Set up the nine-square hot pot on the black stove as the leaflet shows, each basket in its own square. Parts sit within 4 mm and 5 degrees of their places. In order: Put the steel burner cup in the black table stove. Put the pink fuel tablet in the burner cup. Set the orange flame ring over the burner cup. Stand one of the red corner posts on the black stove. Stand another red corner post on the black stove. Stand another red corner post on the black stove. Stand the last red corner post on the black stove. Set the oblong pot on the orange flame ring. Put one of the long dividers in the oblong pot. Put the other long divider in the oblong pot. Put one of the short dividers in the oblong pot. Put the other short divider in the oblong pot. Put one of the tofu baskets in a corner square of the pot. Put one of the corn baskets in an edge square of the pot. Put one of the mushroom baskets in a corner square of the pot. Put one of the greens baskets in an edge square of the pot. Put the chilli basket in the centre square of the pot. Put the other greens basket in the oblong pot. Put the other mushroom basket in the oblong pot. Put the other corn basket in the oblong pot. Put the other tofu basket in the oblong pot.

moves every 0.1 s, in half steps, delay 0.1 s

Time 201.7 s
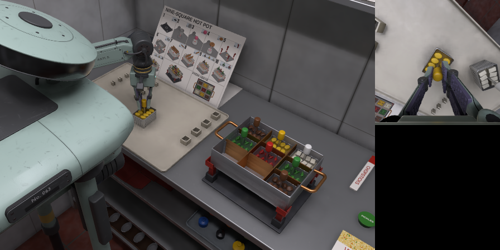C542 R467713518499600500400499504018e385667484

R505424494501504498500
R514394485500512500500e520448500
R531388465500530500500e532444507
R553408442498552499500e546458519
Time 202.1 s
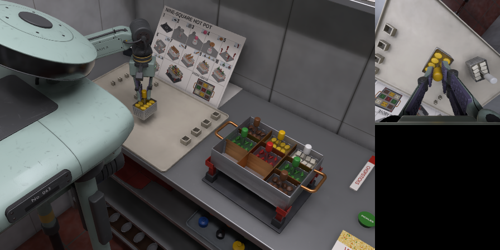C542 R468698516500600501400500508018e387661484

R569432424500568500500e555474531
R578452416499576502500e566482539
R576466414499576502500e572486541
R578468411498578499500e579488541
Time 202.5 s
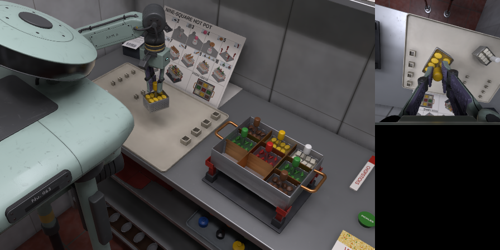C542 R481682502500600501413499550018e398654489

R578468411498578499500e589486538
R579470414498576499500e597486534
R579470414498574499500e606484529
R581470411500572500500e616480522
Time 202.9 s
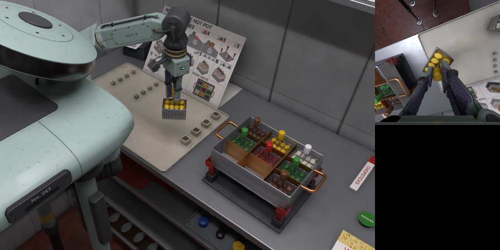C542 R498676484500600500454500589018e417651498

R588472406500568500500e626474511
R591478408500554500500e624470497
R594482408498540499500e621468485
R596488407498528499500e619466474
